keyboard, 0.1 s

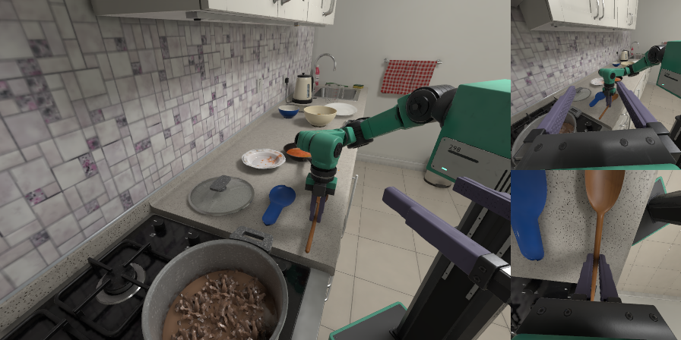R 178 491 556, -3 100 -7, 93 0 -36, 10. L 187 150 206, -21 7 98, 98 0 21, 80. Camera 540, -1 50 87, 100 1 0

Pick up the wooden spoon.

R> r2 w3 q7 x10
